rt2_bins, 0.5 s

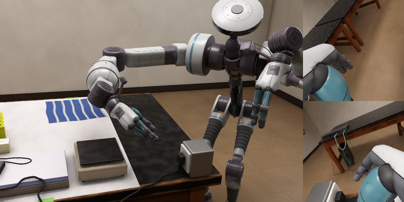R 825 -106 159, -47 67 -58, 82 58 1, 38, tips 22 18 154, 21 97 155, 9 54 92. L 763 255 302, 0 0 -100, -100 0 0, 119, tips 22 14 152, 30 -130 154, 6 -130 154. Camera 1767 359 693, -83 -42 -36, -47 88 4

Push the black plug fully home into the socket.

0 129 127 134 128 128 128 175 128 128 128 128 128 128 128 128 128 128 128 128 128 128 128 0 128 128 128 128 128 128 128 128 128
